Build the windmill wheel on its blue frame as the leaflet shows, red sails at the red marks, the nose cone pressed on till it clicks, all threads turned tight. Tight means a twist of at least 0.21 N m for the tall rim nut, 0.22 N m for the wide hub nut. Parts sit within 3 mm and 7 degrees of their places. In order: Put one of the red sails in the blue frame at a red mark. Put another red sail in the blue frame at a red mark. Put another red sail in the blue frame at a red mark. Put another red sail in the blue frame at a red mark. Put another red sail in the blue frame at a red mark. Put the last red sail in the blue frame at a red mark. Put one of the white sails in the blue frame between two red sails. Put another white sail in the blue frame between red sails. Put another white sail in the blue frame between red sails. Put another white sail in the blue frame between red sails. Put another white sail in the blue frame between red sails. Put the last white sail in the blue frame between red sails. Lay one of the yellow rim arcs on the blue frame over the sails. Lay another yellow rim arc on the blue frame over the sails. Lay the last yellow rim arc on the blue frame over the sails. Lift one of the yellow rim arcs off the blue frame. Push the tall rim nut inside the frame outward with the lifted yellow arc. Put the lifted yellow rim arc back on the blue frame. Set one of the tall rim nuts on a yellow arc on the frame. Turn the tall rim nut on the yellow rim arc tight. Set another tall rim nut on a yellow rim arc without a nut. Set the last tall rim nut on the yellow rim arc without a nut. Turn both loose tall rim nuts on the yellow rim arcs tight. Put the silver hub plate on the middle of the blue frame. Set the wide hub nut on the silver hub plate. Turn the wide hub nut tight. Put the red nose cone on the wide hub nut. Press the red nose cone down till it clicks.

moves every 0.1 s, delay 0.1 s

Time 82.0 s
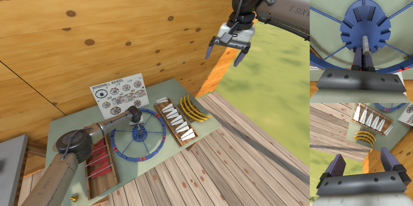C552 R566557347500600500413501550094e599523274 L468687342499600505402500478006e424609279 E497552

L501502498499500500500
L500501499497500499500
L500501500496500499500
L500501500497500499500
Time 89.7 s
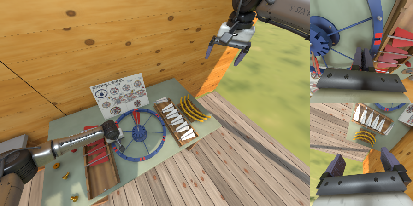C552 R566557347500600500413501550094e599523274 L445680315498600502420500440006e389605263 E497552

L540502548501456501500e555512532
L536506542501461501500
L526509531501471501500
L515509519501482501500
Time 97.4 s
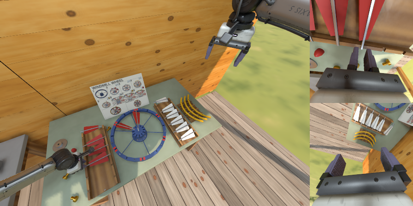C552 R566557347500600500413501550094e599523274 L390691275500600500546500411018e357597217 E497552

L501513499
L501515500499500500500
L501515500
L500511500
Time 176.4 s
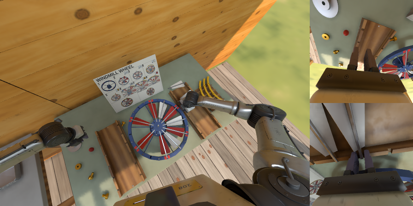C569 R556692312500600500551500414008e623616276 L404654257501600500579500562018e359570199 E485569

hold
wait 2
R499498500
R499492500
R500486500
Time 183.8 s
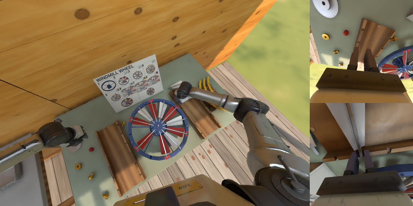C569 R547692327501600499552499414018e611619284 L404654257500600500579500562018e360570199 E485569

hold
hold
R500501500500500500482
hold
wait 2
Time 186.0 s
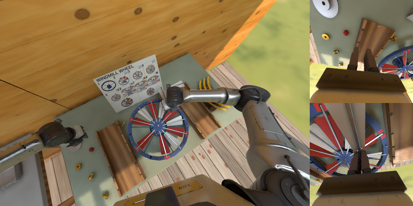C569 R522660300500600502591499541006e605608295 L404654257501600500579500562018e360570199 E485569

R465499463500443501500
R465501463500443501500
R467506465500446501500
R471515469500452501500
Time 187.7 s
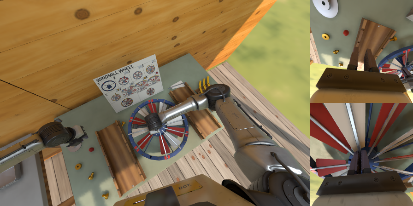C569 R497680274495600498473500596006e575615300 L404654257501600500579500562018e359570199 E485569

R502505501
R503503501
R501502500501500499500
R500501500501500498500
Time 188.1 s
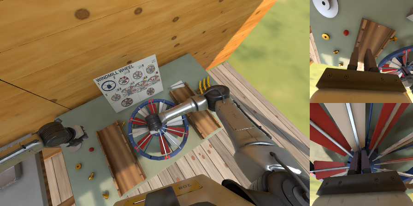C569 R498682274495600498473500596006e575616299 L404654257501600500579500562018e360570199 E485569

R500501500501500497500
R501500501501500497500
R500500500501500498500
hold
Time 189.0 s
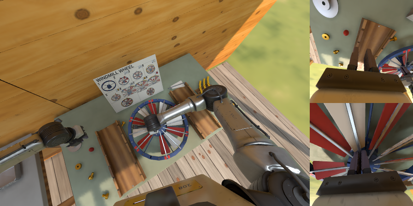C569 R498683274500600500473500596013e573616299 L404654257500600500579500562018e360570199 E485569

hold
hold
R500497500
R500493500
R500483501500501500500
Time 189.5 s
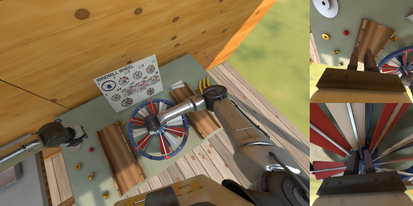C569 R498682274500600500473500596018e573616300 L404654257500600500579500562018e360570199 E485569

R501471503500503500500
R504466511499511500500
R509470523498523499500
R514481534498536499500
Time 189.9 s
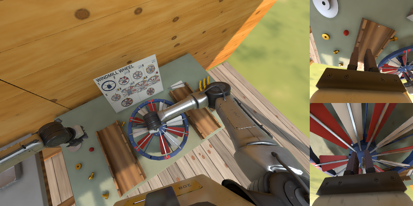C569 R499671277500600500483500599018e577611302 L404654257500600500579500562018e360570199 E485569

R517491543498546500500
R519498549497551501500e531497495
R520500551497553502500
R520500551498553502500
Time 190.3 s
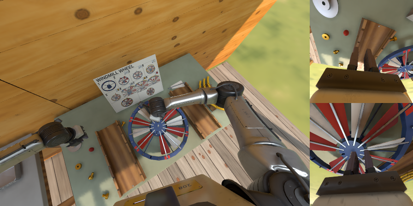C569 R505667292499600497538504593018e586610301 L404654257501600500579500562018e360570199 E485569

R519500550498553502500
R519501551498553502500
R518503551499552503500
R518509548500549503500
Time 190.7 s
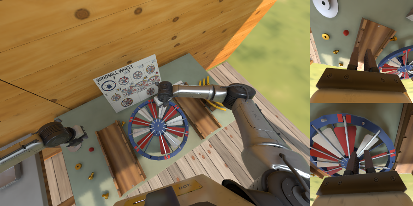C569 R512667313493600496591508541018e595610298 L404654257501600500579500562018e360570199 E485569

R517516545501547503500
R516523543501544502500
R516528542501542502500
R515530541501541502500e491511496
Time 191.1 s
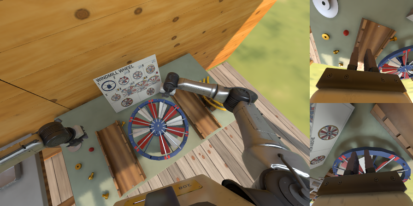C569 R520673332489599503596512475018e597613295 L404654257500600500579500562018e359570199 E485569

R515530540502541502500e487511498
R514529539503540501500
R514529537503538501500
R512524531503532501500
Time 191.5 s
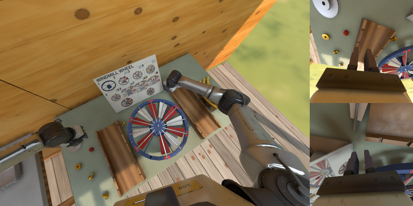C569 R526685349490599510566515427018e592618294 L404654257500600500579500562018e359570199 E485569

R508517522502523501500
R504509513501513500500
hold
R499501501
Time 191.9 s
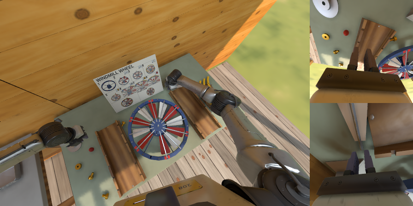C569 R530693359494599515536517408018e585621294 L404654257500600500579500562018e360570199 E485569

R499500500501500500500
hold
R500500500
R500502500
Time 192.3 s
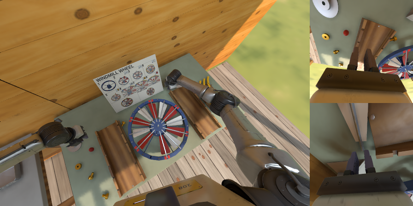C569 R530693359494598516535517408018e585621294 L404654257500600500579500562018e360570199 E485569

R500506499500499500500
R499510499
R499514499500499500500
R498514500
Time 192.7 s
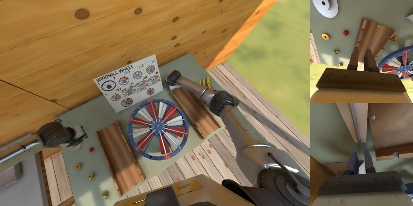C569 R530695359494598516536517408018e584622293 L404654257500600500579500562018e360570199 E485569

R498512500
R499509501
R500506501
R500504501
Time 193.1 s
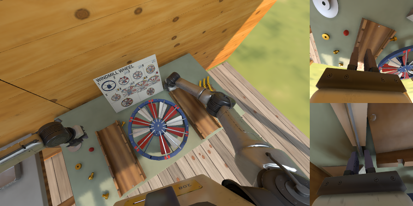C569 R529700359493598516537517409018e580624293 L404654257500600500579500562018e360570199 E485569

hold
hold
hold
R500500500500500500482
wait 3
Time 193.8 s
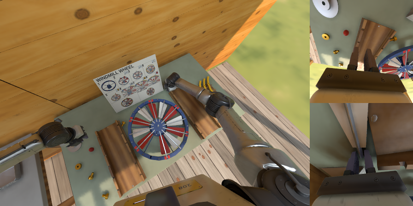C569 R529701359493598516537517409018e580624293 L404654257500600500579500562018e360570199 E485569

hold
hold
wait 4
R500499500
R499497499
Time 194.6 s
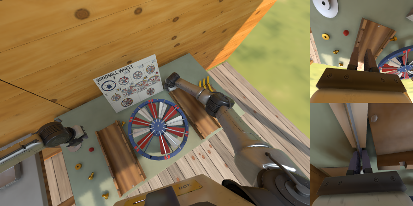C569 R529701359493598516537517409009e580624293 L404654257500600500579500562018e360570199 E485569

R498496499
R497495499
R498492500
R500487500500499500500
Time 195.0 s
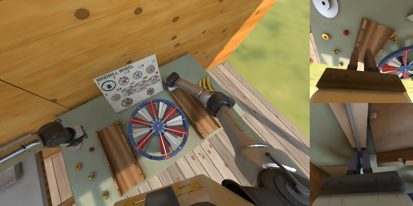C569 R528699358493598516537518409009e581623293 L404654257500600500579500562018e360570199 E485569

R503477502500497500500
R507468504500495500500
R515471509500489500500
R522484513500483500500
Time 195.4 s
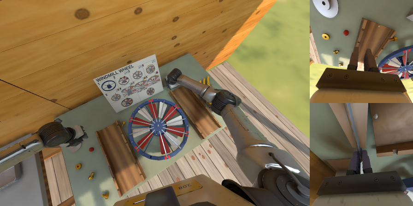C569 R531688360492598516544518412009e588619295 L404654257501600500579500562018e360570199 E485569

R524505513500481499500
R521521512500482499500
R515525508500487500500
R509519505500493500500
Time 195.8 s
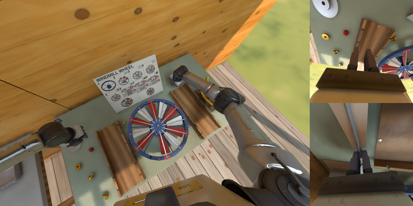C569 R539692365489599513563517424009e588618295 L404654257500600500579500562018e360570199 E485569

R504509503501497500500
R501503501
hold
hold
R500506500
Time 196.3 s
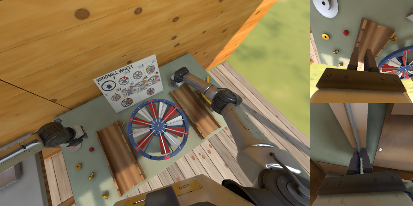C569 R541696366488598513566518427009e586619295 L404654257500600500579500562018e360570199 E485569

R500512500
R500513500
R500510500
hold
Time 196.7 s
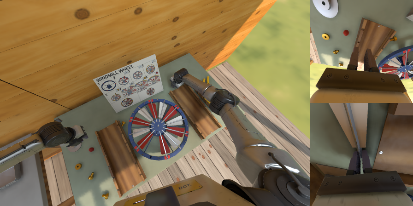C569 R541700366488598513566518427009e583621295 L404654257500600500579500562018e360570199 E485569

hold
hold
hold
R501500500500500500510
R500500500500500500508
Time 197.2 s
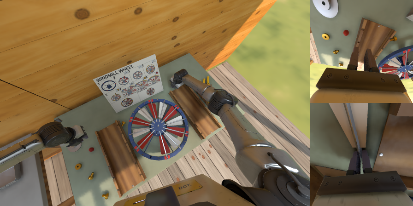C569 R541701366488598513566518427009e583621295 L404654257500600500579500562018e360570199 E485569

hold
hold
R500498500
R500493500
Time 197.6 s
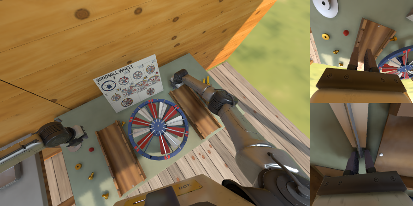C569 R541700366488598513566518427017e583621295 L404654257500600500579500562018e360570199 E485569

R504483499499501499500
R508471497498501498500
R518462493496503497500
R529456487494505496500
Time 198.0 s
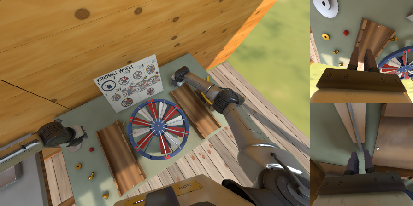C569 R543692365490599512565515426017e588618295 L404654257501600500579500562018e360570199 E485569

R539455482492506494500
R544456480491507493500
R546460478490508493500
R548464477489509493500
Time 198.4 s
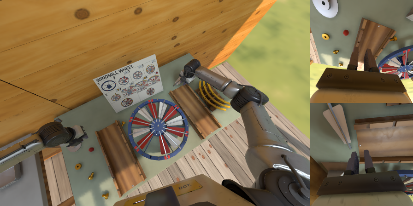C569 R558674357499600502559502419017e605610294 L404654257501600500579500562018e359570199 E485569

R551473475488509493500
R555483474487509493500
R558493472485510493500
R560498470485511493500
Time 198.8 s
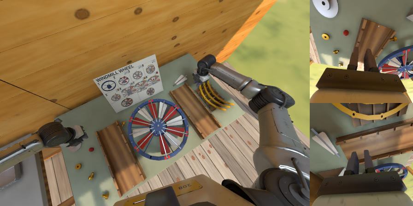C569 R580664347508599485548483414017e619602289 L404654257501600500579500562018e360570199 E485569

R559499471485511493500
R556499473486510494500
R546499477488508495500
R532500484491505497500
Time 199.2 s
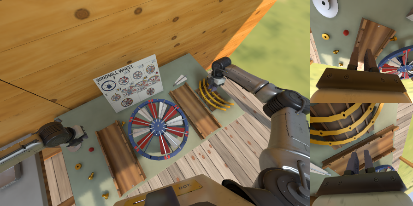C569 R603664336513593465532462413017e629598282 L404654257501600500579500562018e359570199 E485569

R518500491495503498500
R507500496
hold
R500500500
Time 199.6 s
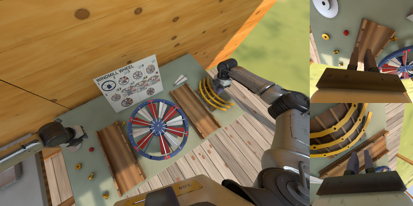C569 R610664333514590459528456414017e632597280 L404654257501600500579500562018e360570199 E485569

hold
B500500504
B502500515
B504501532
B506502549
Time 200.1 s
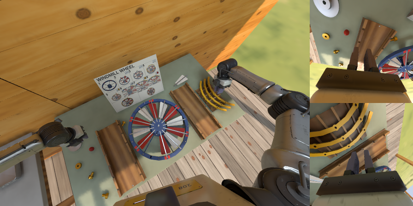C569 R610664333514590459528456415017e630597282 L404654257501600500579500562018e359570197 E485569

B507502562
B509501569
B509501572
B509501571
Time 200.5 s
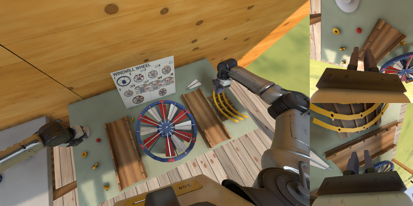C569 R610664333514590459528456415017e629597283 L404654257500600500579500562018e359570196 E485569

B508501566
B507500555
B505499540
B503499523
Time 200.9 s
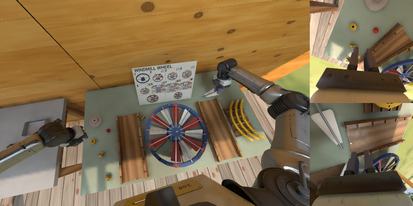C569 R609664333514590458528456415017e631597281 L404654257500600500579500562018e360570198 E485569

hold
hold
hold
hold
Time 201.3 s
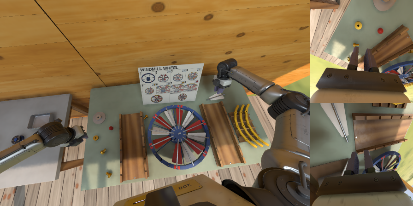C569 R610664333514590459528456415017e632597280 L404654257501600500579500562018e360570199 E485569

hold
hold
R499508501500500500497
R498519502
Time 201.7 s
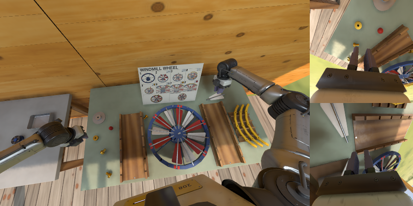C569 R610665333514590459528456414017e631597280 L404654257501600500579500562018e359570199 E485569

R496536504
R495548506500499500500
R495553507
R495550507
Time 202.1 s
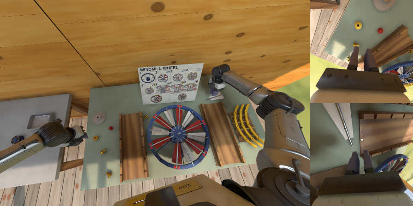C569 R608682335514590458529456415014e623606283 L404654257500600500579500562018e360570199 E485569

R497538505
R498524503
R500511502
hold
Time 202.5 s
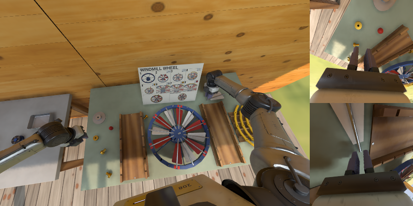C569 R607693336514590458529456415014e615612286 L404654257500600500579500562018e360570199 E485569

hold
hold
R501505498
R502510496
R502513494
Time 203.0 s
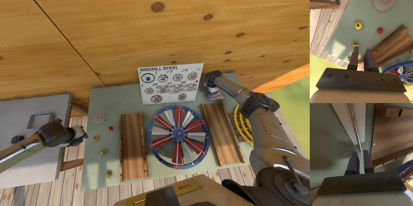C569 R607694336514590459529456415014e615612286 L404654257501600500579500562018e360570199 E485569

R502512495
R502510496500499501500
R501507497
R500504498
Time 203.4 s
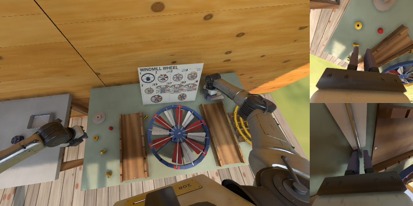C569 R608699334514590458530456415014e614615285 L404654257500600500579500562018e360570199 E485569

hold
hold
R500501499500500500486
hold
hold
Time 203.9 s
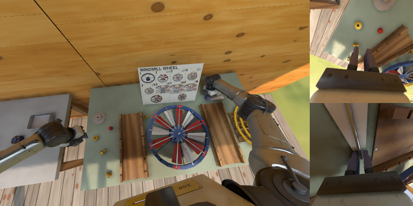C569 R608700334514590459530456415013e614615285 L404654257501600500579500562018e360570199 E485569

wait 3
R500501500
hold
hold
R499491499
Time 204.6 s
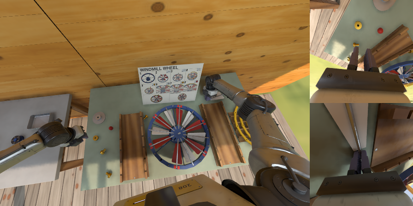C569 R608700334514590458530456415006e614615285 L404654257500600500579500562018e360570199 E485569

R498480499500498500500
R495462497501492500500
R490449494501484501500
R483441489502475502500
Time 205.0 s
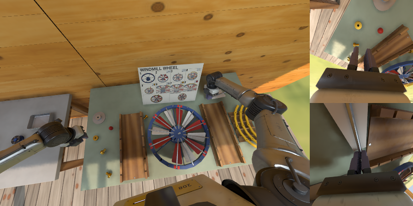C569 R606686332518591462539458418006e623607282 L404654257501600500579500562018e360570199 E485569

R477440486503468502500
R473440484503464503500
R472441484502463503500
R470448484502460504500
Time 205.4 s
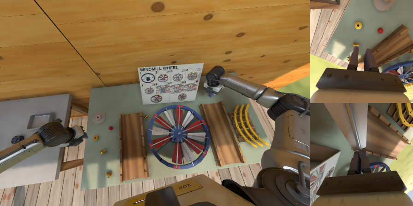C569 R596662326530593478574463444006e634595278 L404654257501600500579500562018e360570199 E485569

R467459482502457505500
R462475480501452505500
R458488477500448506500
R455496476499445507500
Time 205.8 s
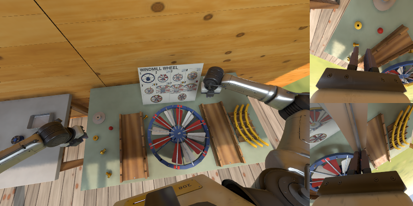C569 R581650318530595500595470502006e636592277 L404654257501600500579500562018e360570199 E485569

R454499475499444507500
R454501474497444506500e493503507
R453501474496444506500
R453501474495444505500
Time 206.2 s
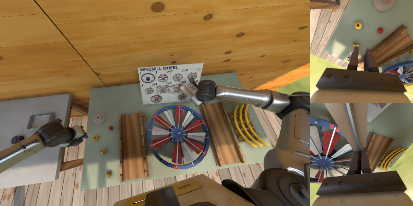C569 R562650308515598515567479572006e633593280 L404654257500600500579500562018e360570199 E485569

R454502472494444504500
R454503471494444502500
R454504471493444501500e473511521
R454504472493444500500e467509525
